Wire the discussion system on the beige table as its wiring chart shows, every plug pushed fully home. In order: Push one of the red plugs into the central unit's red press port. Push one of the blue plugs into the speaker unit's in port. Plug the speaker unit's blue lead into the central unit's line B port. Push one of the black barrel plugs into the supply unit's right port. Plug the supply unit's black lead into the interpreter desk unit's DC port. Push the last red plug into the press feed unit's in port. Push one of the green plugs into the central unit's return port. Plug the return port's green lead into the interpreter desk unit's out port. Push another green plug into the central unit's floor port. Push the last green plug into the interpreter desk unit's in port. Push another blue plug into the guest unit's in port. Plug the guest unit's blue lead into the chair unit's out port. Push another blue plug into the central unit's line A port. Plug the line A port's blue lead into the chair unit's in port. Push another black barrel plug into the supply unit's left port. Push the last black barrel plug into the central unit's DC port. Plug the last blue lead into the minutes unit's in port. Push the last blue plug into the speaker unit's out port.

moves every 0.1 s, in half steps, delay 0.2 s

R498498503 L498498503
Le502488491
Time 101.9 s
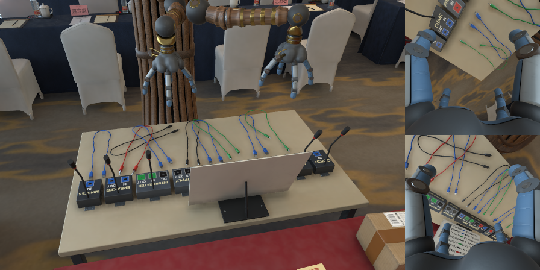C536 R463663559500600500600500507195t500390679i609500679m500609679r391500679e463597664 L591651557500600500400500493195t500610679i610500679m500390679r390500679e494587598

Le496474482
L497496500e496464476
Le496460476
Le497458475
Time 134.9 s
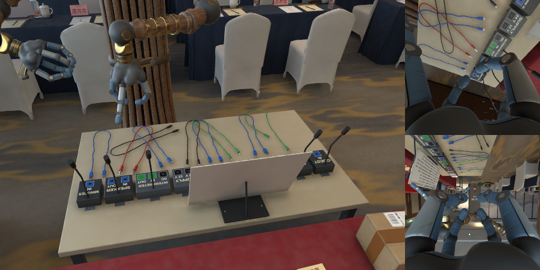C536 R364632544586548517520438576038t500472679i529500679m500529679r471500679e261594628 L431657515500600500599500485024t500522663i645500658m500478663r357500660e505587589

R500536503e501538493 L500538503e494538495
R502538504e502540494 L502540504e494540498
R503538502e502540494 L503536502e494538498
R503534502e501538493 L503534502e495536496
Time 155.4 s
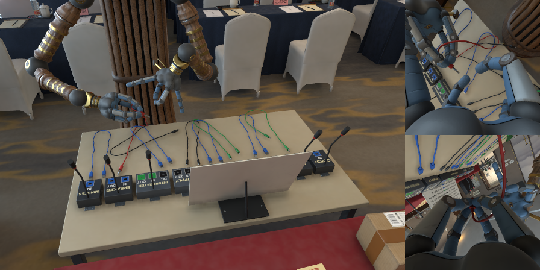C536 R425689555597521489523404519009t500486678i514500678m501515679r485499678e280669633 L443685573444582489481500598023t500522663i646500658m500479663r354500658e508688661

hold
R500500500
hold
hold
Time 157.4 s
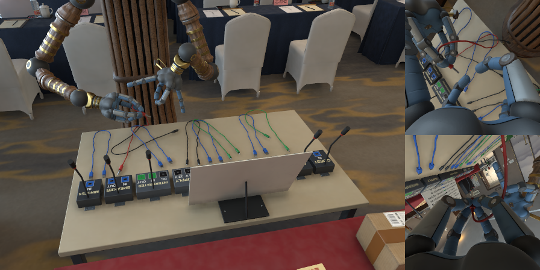C536 R429689555597520489522404519009t500486678i514500678m501515679r485499679e285669634 L447685573444582489481500598023t500522663i646500658m500479663r354500658e513688662

B502551500
B502557500
B503561501
R500498503500502500500 B503564501
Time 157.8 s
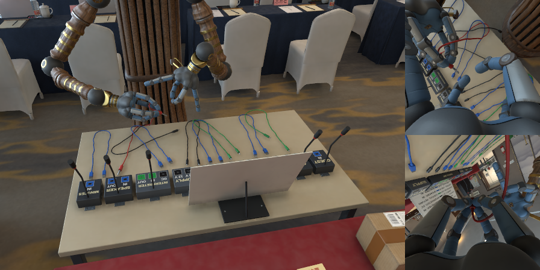C536 R449689558597521489523404519009t500486678i514500678m501515679r485499679e300669636 L466685576444582489481500598023t500522663i646500658m500479663r354500658e528688664

B503565500
B502564500
R499498502 B502561501
B502557501
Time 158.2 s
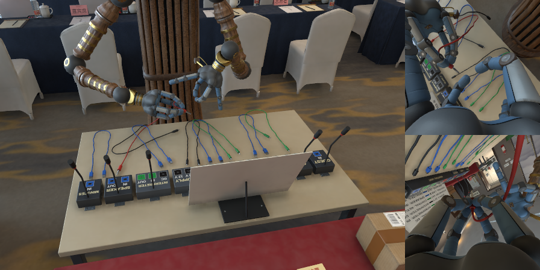C536 R481689563597521488523404519009t500486678i514500678m501515679r485499679e335669642 L498685581444582489481500598023t500522663i646500658m500479663r354500658e563688669

B502551500
B502543500
B502533500
B501523500
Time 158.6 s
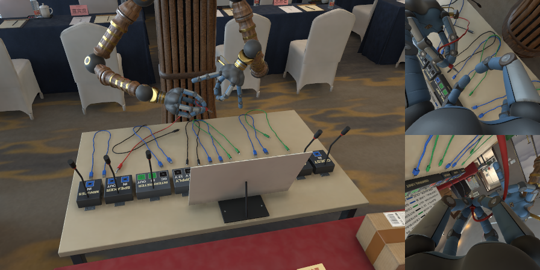C536 R502689566597521488523405519009t500486678i514500678m501515679r485499679e353669644 L519685585444582489481500598023t500522663i646500658m500479663r354500658e581688673

B500513500
hold
hold
hold
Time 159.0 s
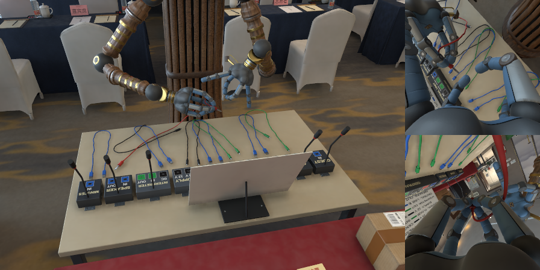C536 R510689568597521488523405519009t500486678i514500678m501515679r485499679e364669646 L528685586444582489481500598023t500522663i646500658m500479663r354500658e592688674

hold
hold
hold
hold
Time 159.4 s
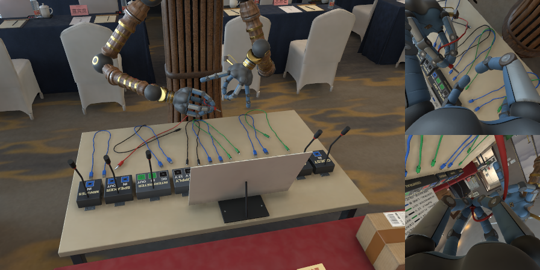C536 R509689568597521488523404519009t500486678i514500678m501515679r485499679e364669646 L527685586444582489481500598023t500522663i646500658m500479663r354500658e592688674

hold
hold
hold
hold
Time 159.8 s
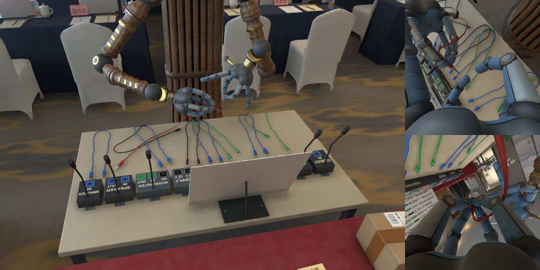C536 R510689568597521488523404519009t500486678i514500678m501515679r485499679e364669646 L527685586444582489481500598023t500522663i646500658m500479663r354500658e592688674

hold
hold
hold
hold
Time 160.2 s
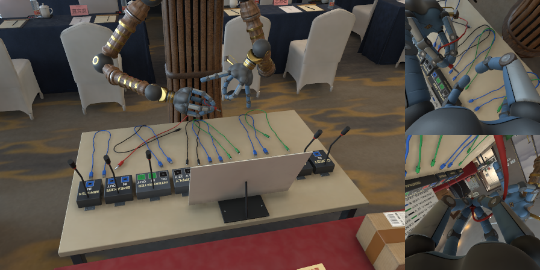C536 R510689568597521488523404519009t500486678i514500678m501515679r485499679e364669646 L527685586444582489481500598023t500522663i646500658m500479663r354500658e592688674

hold
R511498489504506511500 L518502504494510495500e532486498
R523498475508510522500e483454418 L535504504489520491500e565472498
R531494471508510522500t500521486i470500478m499467477r532501477e500468423 L543504503487522490500e577464500
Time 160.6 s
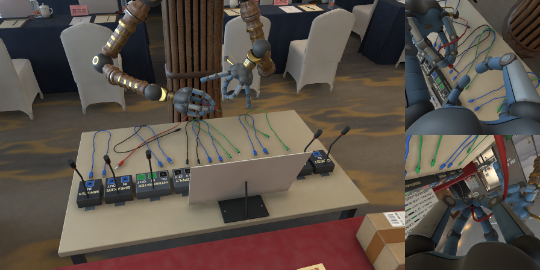C536 R510690566596524487526405517009t500486678i514500678m501515679r485499679e363666642 L528685586445583489484502599023t500522663i646500658m500479663r354500658e595687674

R531492471508514522500t500524484i467500475m499464473r536501474e520490442 L543504503487522490500e576460501
R529492470509516525500t500526482i464501471m499460470r539501470 L543504506486524489500e576456501
R530492465509516527500t500528480i462501469m499459467r540501468 L543504506486528489500e581448500
R533494462509518527500 L548504504486528489500e580444499
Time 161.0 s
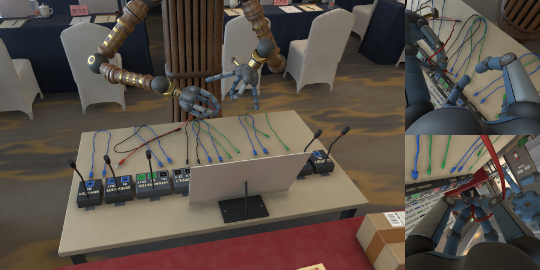C536 R516689559589542481544410507008t500487678i514499678m502515679r485499678e366663628 L538687587450586490502513599023t500522663i646500658m500479663r354500658e612678675

R534494460508520529500 L550506504487528487500e562454503
R534496460509522530500 L549506506487530487500e542466505
R533496462508522529500 L548504504489530489500e535470504
R533496462508522529500 L548506504489530489500e535470504
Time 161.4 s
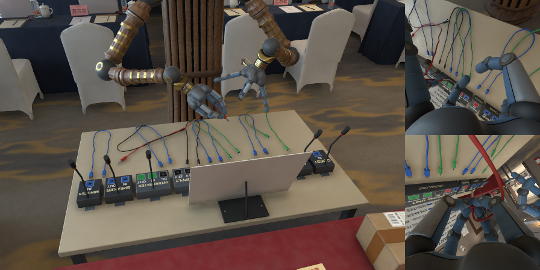C536 R522689551577559475560420496008t500487678i513500678m502515679r485500678e376666620 L547688587456589491523521595023t500522663i646500658m500479663r354500658e624670676

R533494462508522529500 L548506504490530487500e535468504
R534496460506522528500 L548506504490530487500
R535498459505522527500 L548504504490530487500
R536504457505522527500 L546504506490530487500
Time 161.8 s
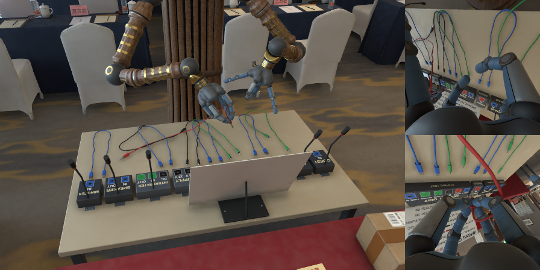C536 R530689540555577468575437479008t500487678i513500678m502515679r485500678e397662599 L560690588463593493550526583023t500522663i646500658m500479663r354500658e633661678

R537512453505522527500 L545504505491532488500
R538522449505522527500e596450433 L546506503491532488500
R540534443503522525500e601450442 L548506504491532488500
R541542438503520525500e607456455 L546506506491530488500
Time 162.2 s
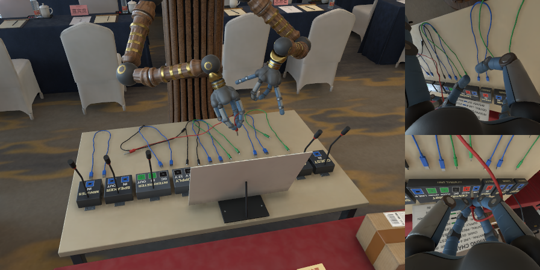C536 R538693529533587464581454463008t500487678i513500678m502515679r485500678e417653583 L571692588470595494571526566023t500522663i646500658m500479663r354500658e639655680

R535544443501518524500e603462467 L545504505494530488500
R526542451500516520500 L545504505494532488500
R517540460500510510500 L543504503494532488500
R509534469 L545506505494532488500
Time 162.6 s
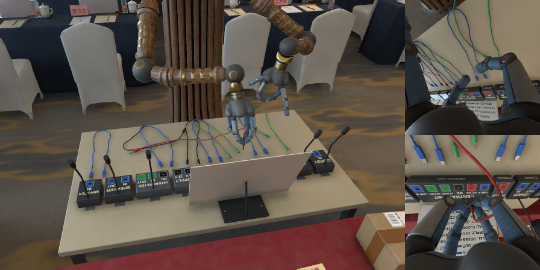C536 R545701517514592463582468452008t500487678i513500678m502515679r485500678e434646576 L581693589476597496585523547023t500522663i646500658m500479663r354500658e644649682

R502518484 L545504505496532489500
R497506498 L545504505496532489500
Rt500525483i465500473m498462472r537500473 L548504504496532489500
Rt500519487i472500480m498469479r530500480 L548506504497532488500
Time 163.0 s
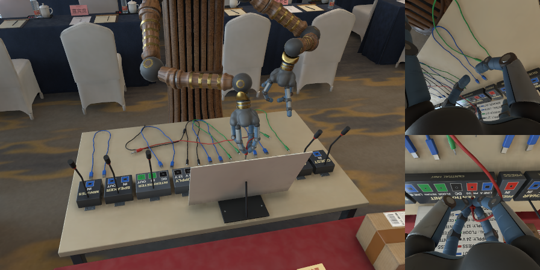C536 R547707511510592463581471449008t500487678i513500678m502515679r485500678e442644575 L591695589483599497596517523023t500522663i646500658m500479663r354500658e648643684

L546506503499532489500
L546506503499532489500
Ri472501480 L545504505499532489500
L545504505499534489500
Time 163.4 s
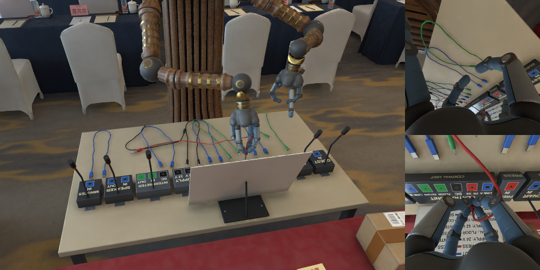C536 R547707511510592462581470450009t500486678i514499678m502515679r485499678e442644575 L604697590492600499600508494023t500522663i646500658m500479663r354500658e653634686

L546504503500534490500
L542504505502528491500
L523502503501516493500
hold
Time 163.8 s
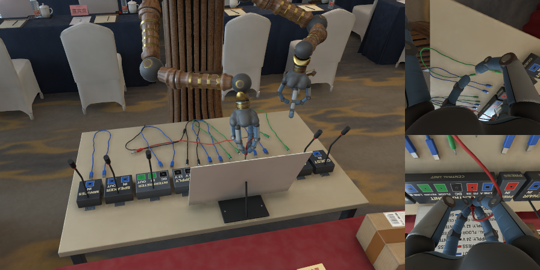C536 R547707511510592462581470450009t500486678i514499678m502515679r485499678e442644575 L615699591499600500595501470023t500522663i646500658m500479663r354500658e656627687

hold
hold
hold
hold
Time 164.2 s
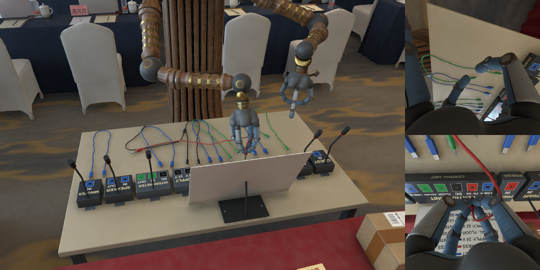C536 R547707511510592462581470450009t500486678i514499678m502515679r485499678e442644575 L615699591500600500595500468023t500522663i646500658m500479663r354500658e657626686

L496498502
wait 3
R499504494 L497498500
R501512488 Le502494494
R501516488
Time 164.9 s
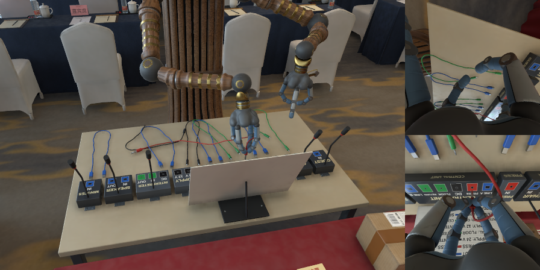C536 R547708511510592462581470450009t500486678i514499678m502515679r485499678e442644575 L615699591500600500595500468023t500522663i646500658m500479663r354500658e657627686

R501514493
R500514497
R499512502
R496510502
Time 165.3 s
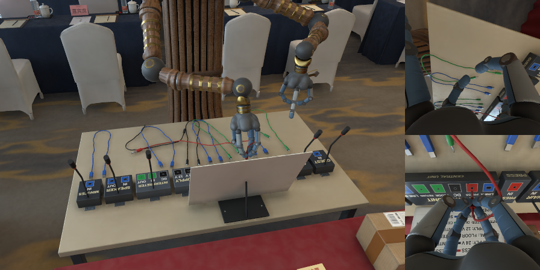C536 R548712508510592463581471450009t500486678i514499678m502515679r485499678e444645576 L615699591500600500595500468023t500522663i646500658m500479663r354500658e657626686

R496512502t500521486i470501478m499467477r532501477
Rt500524484i467501475m499464473r536501474
Rt500526482i464500471m499461469r539500470
Rt500527480i462500469m499459467r540500468
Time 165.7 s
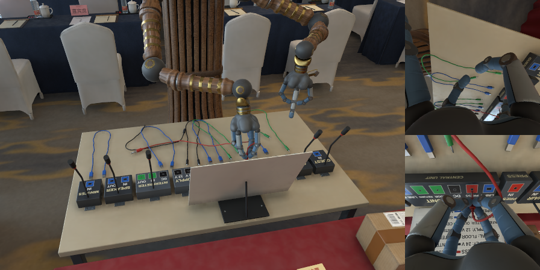C536 R548712508510592462581470450008t500487678i513500678m501515679r485500678e444645576 L615698591500600500595500468023t500522663i646500658m500479663r354500658e657626686

Rt500527481
Rm499459468
R498500503
R496490502502500501500
R497488500510500503500
R499490502520500503500t500523485i468501476m498465475r534501475
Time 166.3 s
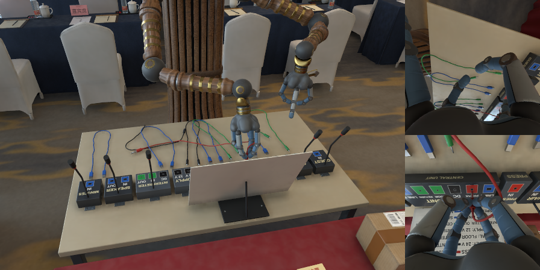C536 R548712508510592463581471450008t500487678i513499678m502514679r485499678e444645576 L615699591500600500595500468023t500522663i646500658m500479663r354500658e657626686

R500498503516500502500t500519488i473501481m498470480r530501480e526478490
R499506502
R497510500m498469479
R498510503
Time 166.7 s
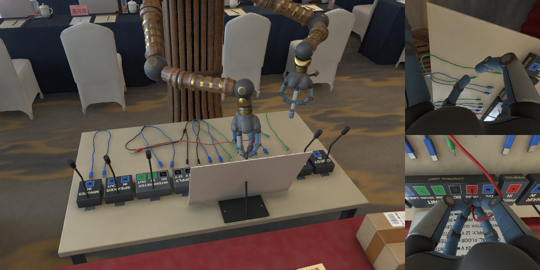C536 R548712508508596472582478447009t500486678i514499678m502515679r485499678e448642574 L615699591500600500595500468023t500522663i646500658m500479663r354500658e657626686

R498506503
hold
hold
R499506502
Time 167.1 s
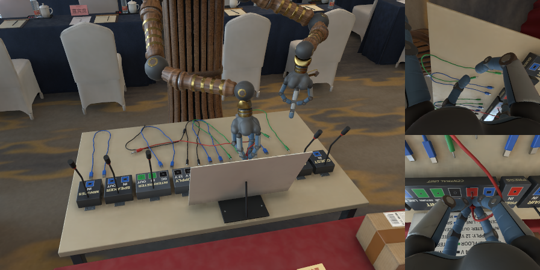C536 R548714509508596472582478447009t500486678i514499678m502515679r485499678e448642575 L615699591500600500595500468023t500522663i646500658m500479663r354500658e657626686

R499514502
R498518503
R496526502t500523485i469500477m498466475r534500476
R496534502t500525483i465500473m498462471r537500472
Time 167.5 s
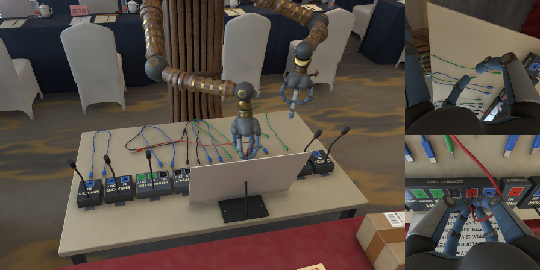C536 R548715509508596472582477447009t500486678i514500678m502515679r485500678e448643575 L615698591500600500595500468023t500522663i646500658m500479663r354500658e657626686

R497538500t500527481i462500470m498459468r540500468
R498534499
R498538499
R497536498i463500470r540500469
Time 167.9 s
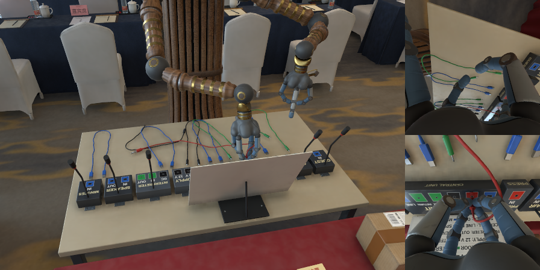C536 R548718509508596472582477447008t500487677i513500677m502514678r486500678e449644576 L615698591500600500595500468023t500522663i646500658m500479663r354500658e657626686

R497522498
hold
hold
R497510498
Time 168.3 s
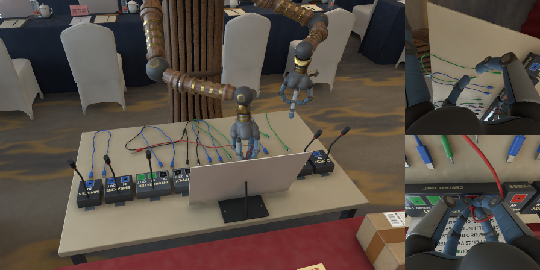C536 R548720509508596472582477447007t500487677i513500677m502514678r486500678e449645577 L615699591500600500595500468023t500522663i646500658m500479663r354500658e657626686

R498504496i463500471m498460469r539500470
Rt500519487i472500480m498470478r530500479
R498504499t500503496i492500493m498490492r509501493
Rt500492501i507500501m498506500r494501500
Rt500491502i509501502m498508501r492501501
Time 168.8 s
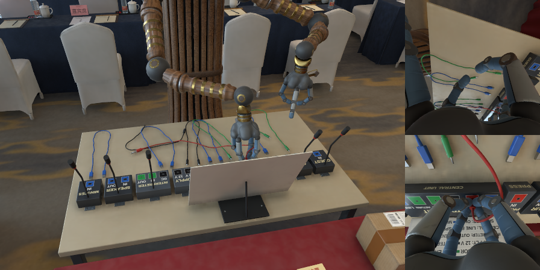C536 R548720509508596472582478447008t500486678i514500678m502514678r485499678e449645577 L615699591500600500595500468023t500522663i646500658m500479663r354500658e657626686

Rt500491503i509501503m497509502r492501502
R496494502t500495501i508501502m499506501
R496474505t500490500i512500500m500508500r492500500e499486492
R497452510t500492500i512500500r494500500
